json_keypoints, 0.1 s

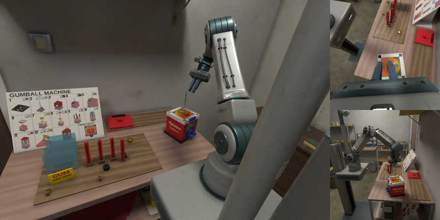R 536 -173 317, -17 53 -83, 95 32 1, 16. Base. Camera -167 377 615, 78 -43 -45, -44 -89 9
{"arm": {"points": [556.2, -237.0, 417.0, 519.0, -179.1, 317.1, 552.8, -167.6, 317.6]}, "base": [0.0, 0.0, 0.000]}

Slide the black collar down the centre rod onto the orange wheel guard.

{"arm": {"points": [538.8, -170.3, 435.9, 507.4, -126.0, 327.4, 540.8, -113.3, 328.8]}}
